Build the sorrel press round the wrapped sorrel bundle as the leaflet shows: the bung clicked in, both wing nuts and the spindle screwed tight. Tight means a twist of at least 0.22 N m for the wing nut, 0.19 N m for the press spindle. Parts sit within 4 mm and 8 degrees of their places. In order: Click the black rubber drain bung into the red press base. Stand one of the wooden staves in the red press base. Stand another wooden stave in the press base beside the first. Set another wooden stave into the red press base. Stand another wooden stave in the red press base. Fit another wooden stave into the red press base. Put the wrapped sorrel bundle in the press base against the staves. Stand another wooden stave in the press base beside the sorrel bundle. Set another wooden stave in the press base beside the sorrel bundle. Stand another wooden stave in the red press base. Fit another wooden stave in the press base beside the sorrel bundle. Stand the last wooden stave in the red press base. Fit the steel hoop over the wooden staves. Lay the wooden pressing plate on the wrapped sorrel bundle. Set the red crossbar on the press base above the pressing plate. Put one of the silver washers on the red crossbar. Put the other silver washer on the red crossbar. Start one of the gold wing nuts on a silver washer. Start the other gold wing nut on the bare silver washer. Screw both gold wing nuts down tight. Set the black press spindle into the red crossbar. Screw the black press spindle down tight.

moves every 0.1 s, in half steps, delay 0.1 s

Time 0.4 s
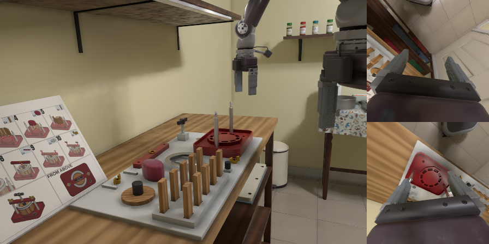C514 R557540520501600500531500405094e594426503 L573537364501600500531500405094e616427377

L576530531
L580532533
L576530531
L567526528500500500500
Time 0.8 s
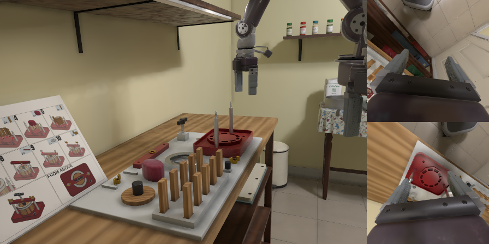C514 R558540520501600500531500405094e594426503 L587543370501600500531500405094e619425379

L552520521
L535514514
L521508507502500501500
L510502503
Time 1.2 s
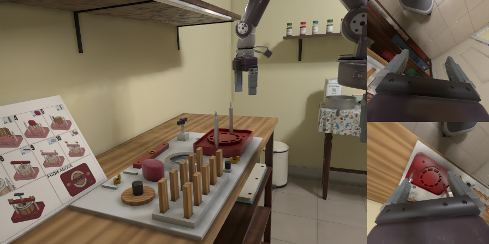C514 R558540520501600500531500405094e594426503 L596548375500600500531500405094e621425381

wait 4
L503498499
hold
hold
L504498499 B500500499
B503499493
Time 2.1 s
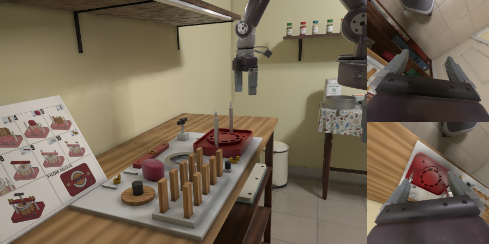C514 R558540520501600500531500405094e594426503 L597548375500600500531500405094e621425381

B509498482
B515496470
B521494459
B526492449
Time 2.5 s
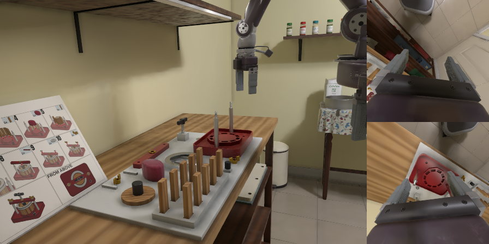C514 R559540526501600500526500404094e593426507 L591547378500600500526500403094e615425383

B530491440
B533490433
B535488428
B536487425
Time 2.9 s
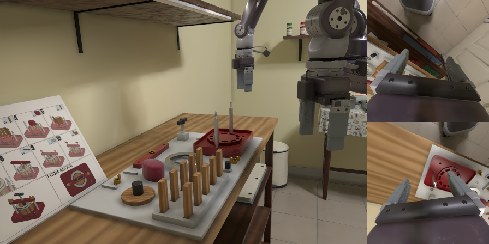C514 R561540544501600500509500400094e593426519 L567548393500600500508500400094e592425393

L502498501 B537488423
B537488423
B536488426
B534489432
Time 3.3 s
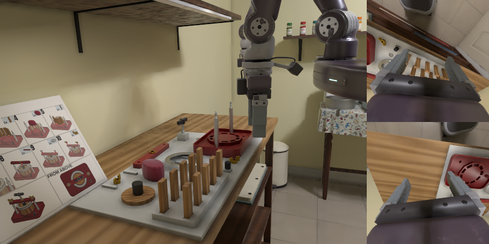C514 R571540566501600500486500401094e595426535 L541548418500600500485500401094e565425413

B531491438
B526492446
B522493455
B517495466
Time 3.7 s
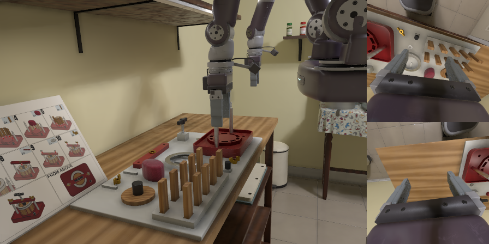C514 R582540583501600499467500406094e600426547 L525548444500600500466500406094e548425433

B511497477
B505499490
hold
hold
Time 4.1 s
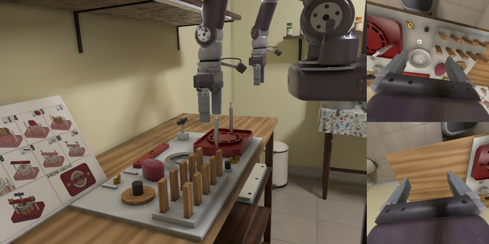C514 R587540589501600499460500408094e603426552 L520547454500600500460500409094e542425442

hold
hold
hold
hold
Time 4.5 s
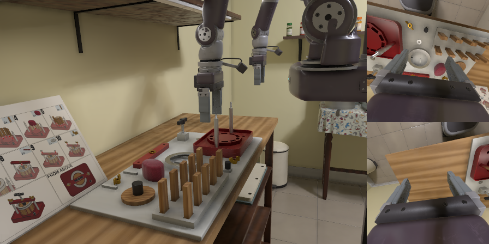C514 R587540588501600500460500408094e603426552 L520547453500600500460500408094e542425442

hold
hold
R501500496 L501502496
R501514498e500516500 L501514498e500516500
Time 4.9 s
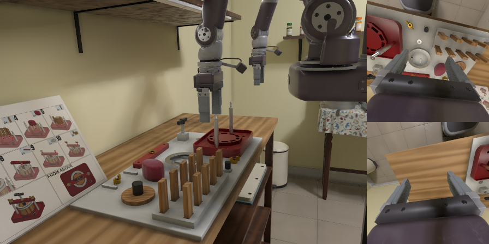C514 R587540589501600500460500408094e603426552 L520547453500600500460500408094e542425442

R501530498e500532500 L500530500e500532500
R501540498e500542500 L501540498e500542500
R501538498e500542500 L501540498e500542500
R503532499e501536498 L503532497e503536499
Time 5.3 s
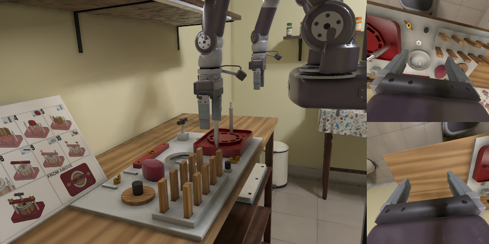C514 R587547589501600499460500408094e602432552 L520554454500600500460500408094e541431442

R503516499e501520498 L503516497e503520499
hold
R501498496 L501500498
hold
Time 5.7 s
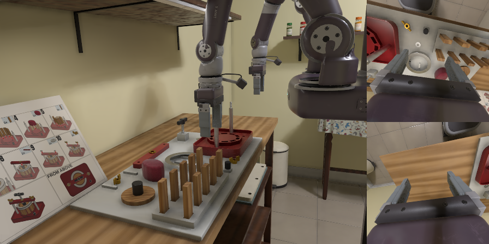C514 R587551589501600500460500408094e603437552 L520558453500600500460500408094e542436442

hold
L511508497500492500487
L525518495500482500460
L535532495500474500460
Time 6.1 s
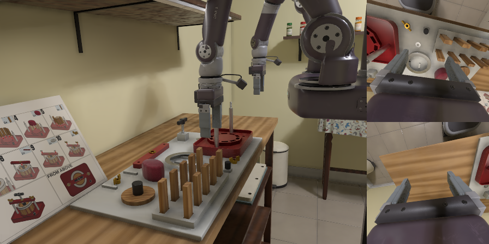C514 R587551589501600499460500408094e603437552 L521559453500600500462500408089e542436442

L541548497500470500478
L537566497500472500500
L530574497500478500500e458562537
L522562497502486501500e465556531
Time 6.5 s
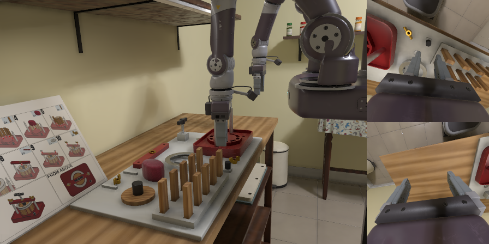C514 R587551589501600500460500408094e603437552 L528570453500600500481500402036e537443447

L514544496502492501500e477542520
L508522496502494501500e489524509
L503508497e497508503
Le499504502
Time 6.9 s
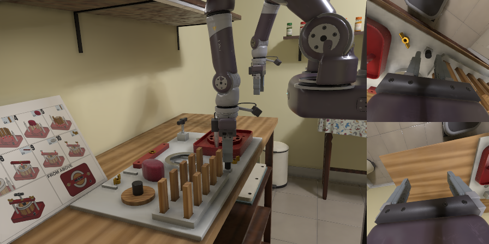C514 R587551589501600500460500408094e603437552 L532580453500600500490500401036e532453452

hold
hold
hold
hold
L501510496
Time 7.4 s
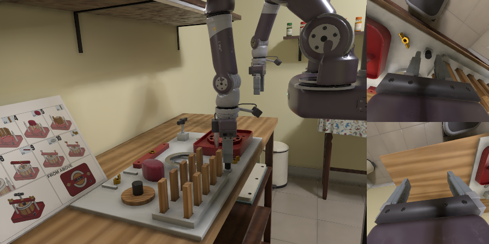C514 R587551589501600499460500408094e603437552 L531580453500600500490500401036e531453452

L500520494
L499522496
L501518498
L503510499
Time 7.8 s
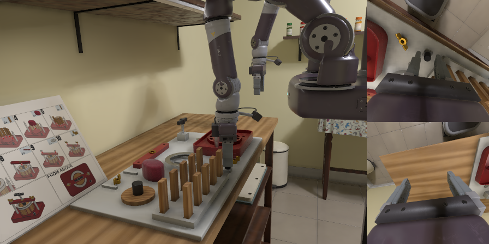C514 R587551589501600500460500408094e603437552 L531584452500600500490500401036e529457453

L503504499
L501502498
hold
hold
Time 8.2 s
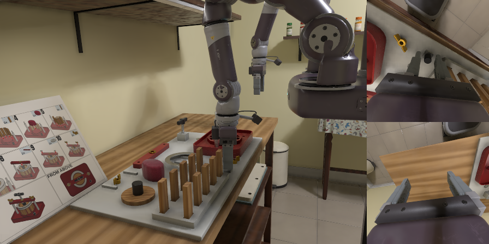C514 R587551589501600499460500408094e603437552 L531586453500600500490500401036e529459453

L501498498500500500464
hold
hold
hold
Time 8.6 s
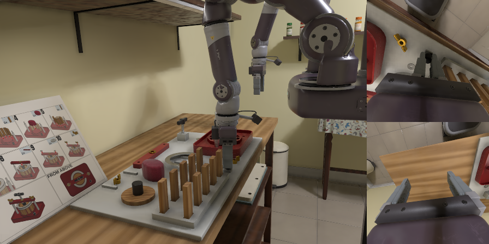C514 R587551589501600499460500408094e603437552 L531586453500600500490500401016e529459453

L501496498
L501480498
L502462501
L510462516
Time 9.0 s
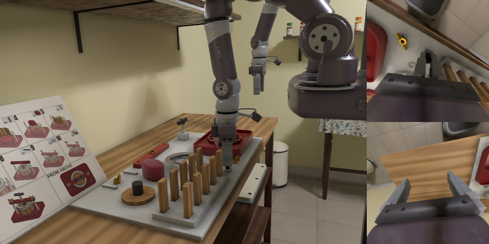C514 R587551589501600499460500408094e603437552 L531583453500600500490500401015e530457453

L517468537
L524470563
L528470583
L533472591
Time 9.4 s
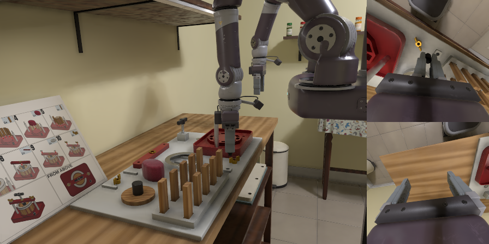C514 R587551589501600500460500408094e603437552 L536575466500600500490500400015e541448460

L537472592
L538476597
L537480598
L537488598
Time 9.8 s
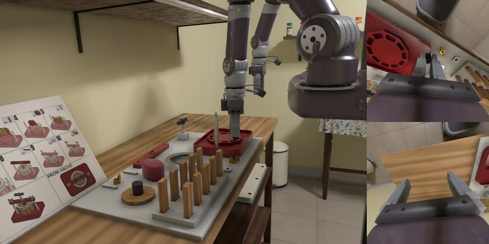C514 R587551589501600500460500408094e603437552 L542570484499600499490499401015e551445468

L537494598
L537498598
L535500598
L536502596
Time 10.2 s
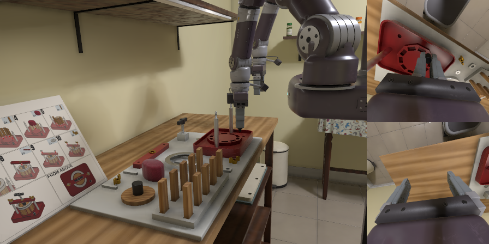C514 R587551589501600500460500408094e603437552 L551569508500600499490499401015e562450479

L534502589
L527506572
L517512550503500499500
L508520526
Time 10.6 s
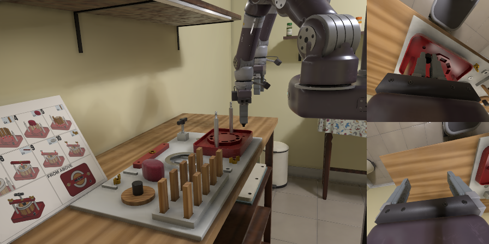C514 R587551589501600500460500408094e603437552 L557570523500600499490499401015e566455485

L504526508
L501518498
L501506496
L501500496
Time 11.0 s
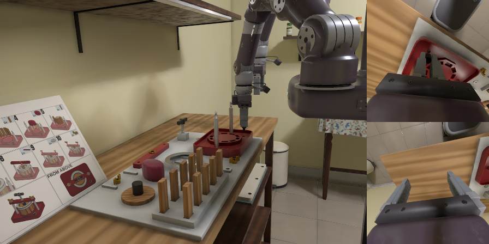C514 R587551589501600500460500408094e603437552 L557575526500600500490500401015e567459487

hold
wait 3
L501502498
L501506496
L499508496
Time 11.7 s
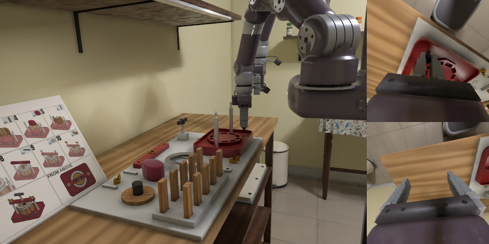C514 R587551589501600499460500408094e603437552 L557575526500600500490500401015e567460488

L499508496
L499510496
L501510496
L501510498
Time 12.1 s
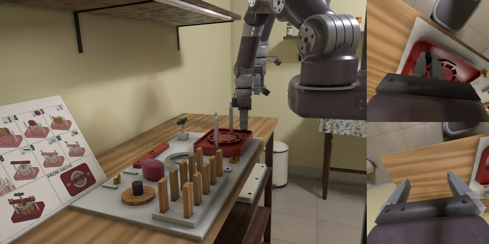C514 R587551589501600499460500408094e603437552 L557577525500600500490500401016e566461488

L499510497
L499508497
L501508496
L501510496
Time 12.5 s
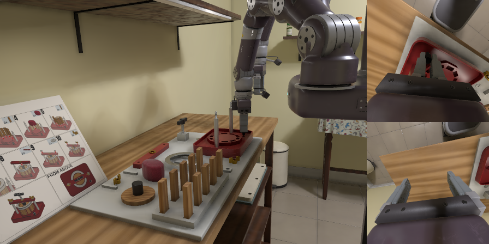C514 R587551589501600499460500408094e603437552 L557580525500600500490500401016e566463489

L501510498
L501510496
L501512496
L501516496
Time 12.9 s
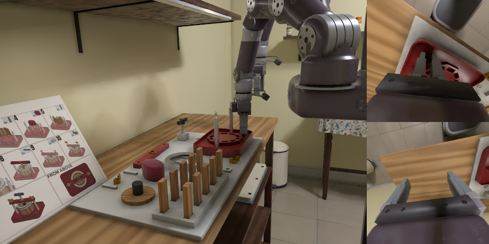C514 R587551589501600500460500408094e603437552 L557582525500600500490500401016e566465490

L501518496
L501520496
L501520496
L501522496
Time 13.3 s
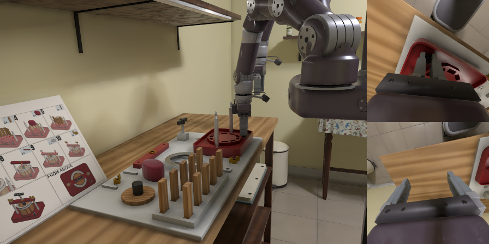C514 R587551589501600500460500408094e602437552 L557583525500600500490500401016e565466490

L501498498
hold
hold
hold
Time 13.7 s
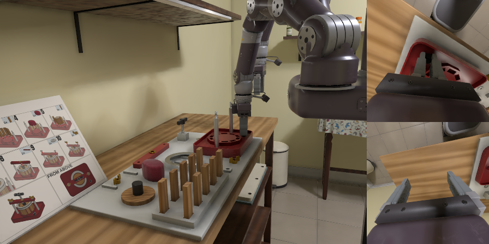C514 R587551589501600499460500408094e603437552 L557583525500600500490500401016e566466490

hold
hold
L501498496
L501496496
hold
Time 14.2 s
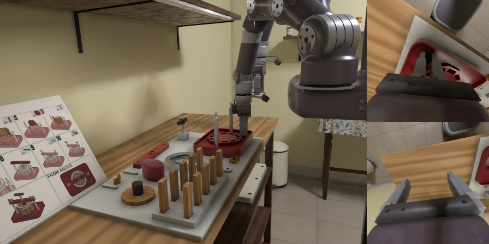C514 R587551589501600499460500408094e603437552 L557583525500600500490500401016e565466490

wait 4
L501498496
hold
hold
hold
L501498498
hold
hold
hold
L501498498500500500510
L501498498500500500509
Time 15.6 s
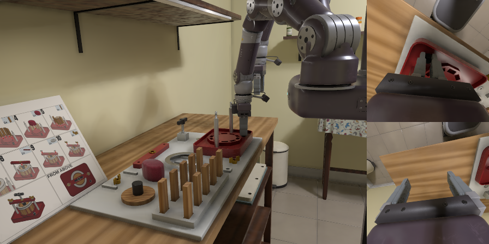C514 R587551589501600499460500408094e603437552 L557583525500600500490500401016e565466490

hold
hold
L501494496
L501472496
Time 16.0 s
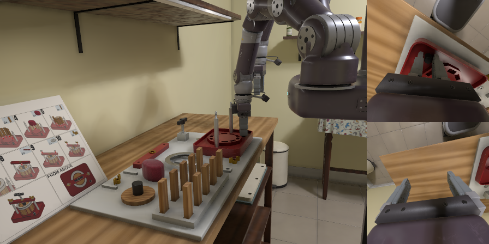C514 R587551589501600499460500408094e603437552 L557583525500600500490500401025e565466490

L502454494500502500500
L500456487500506500500
L494466479500510500500
L488478467500520500500
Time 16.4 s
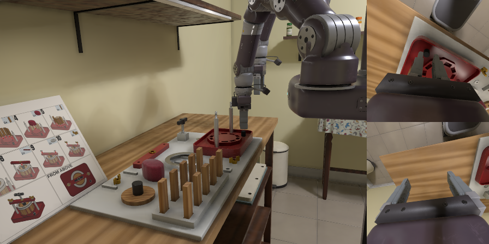C514 R587551589501600499460500408094e603437552 L556575523500600500487500401025e566460487

L482486452500528500500
L481488443500534500500
L479490441499536502500
L478492438497536501500
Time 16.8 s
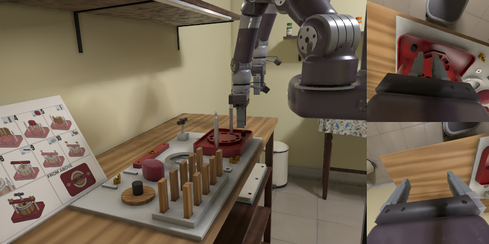C514 R587551589501600499460500408094e603437552 L552572513500600501465501406025e563454482

L478492438497536501503
L478492438499536502500
L478492438500536500500
L478492438498536499500
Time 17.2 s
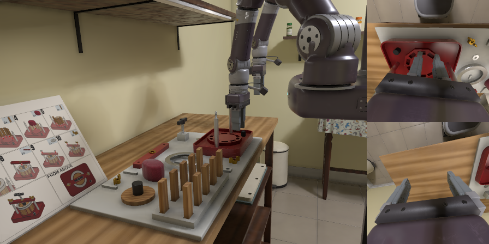C514 R587551589501600499460500408094e603437552 L547570500500600501441501419028e559449476

L478492440497536501500
L479492441499536502500
L480492439499536502503
L478492438499536502500
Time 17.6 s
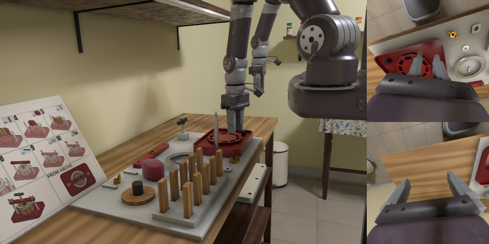C514 R587551589501600499460500408094e603437552 L543569488500600501421501439028e554445470

L478492438498536499500
L478492438498536499500
L476492437499538502500
L476492437499536502500
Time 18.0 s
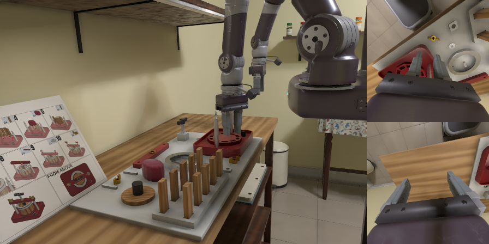C514 R587551589501600499460500408094e603437552 L538567475501600501407501463031e549443462

L478492438497536501500
L478492438497536501500
L478494438500536500500
L476492437500536500500
